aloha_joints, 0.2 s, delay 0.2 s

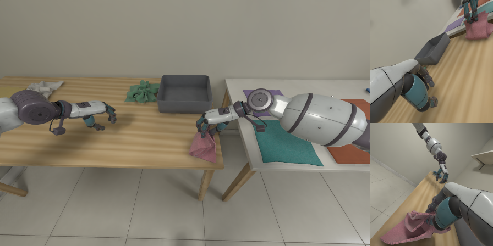R joints 86 59 -75 114 114 -44 -55, 589 -90 894, 2 32 -95, 3 95 32, 2, tips 20 43 154, 32 64 155, 5 67 154. L joints 114 83 -105 119 76 -30 -2, 638 363 906, 17 0 -98, -75 64 -13, 31, tips 22 -33 153, 30 -84 154, 6 -84 154. Torso joints 442. Base. Head 0 49. Camera 212 0 1395, 66 0 -75, 0 -100 0
[1.995, 1.447, -1.829, 2.072, 1.322, -0.525, -0.027, 0.26, 0.022, -0.033, 0.153, 0.030, -0.084, 0.154, 0.006, -0.084, 0.154, 1.509, 1.031, -1.310, 1.988, 1.982, -0.763, -0.958, 0.02, 0.020, 0.043, 0.154, 0.032, 0.064, 0.155, 0.005, 0.067, 0.154, 0.442, 0.000, 0.000, 0.000, -0.001, 0.851]

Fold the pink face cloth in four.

[1.996, 1.447, -1.829, 2.072, 1.322, -0.525, -0.027, 0.26, 0.022, -0.032, 0.153, 0.030, -0.085, 0.154, 0.006, -0.084, 0.154, 1.549, 1.015, -1.300, 1.974, 2.022, -0.777, -0.948, 0.00, 0.024, 0.074, 0.142, 0.028, 0.045, 0.146, 0.007, 0.057, 0.149, 0.442, 0.000, 0.000, 0.000, -0.002, 0.851]
